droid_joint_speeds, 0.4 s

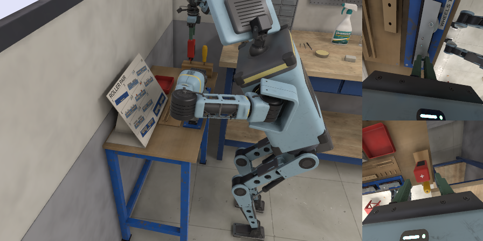R joints 154 64 -101 90 -76 108 -153, 499 -433 255, 1 0 -100, 0 -100 0, 62. L joints 129 24 -99 121 -87 81 6, 385 57 55, 0 0 -100, -100 0 0, 8. Torso joints 340. Base. Camera 210 1278 951, 16 -78 -61, -98 -21 1

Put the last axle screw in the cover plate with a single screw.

[0.00, 0.00, 0.00, 0.00, 0.00, 0.00, 0.00, 0.43, -0.03, 0.00, -0.03, 0.00, -0.04, -0.02, 0.01, 1.00, 0.000, 0.000, 0.000, 0.000]
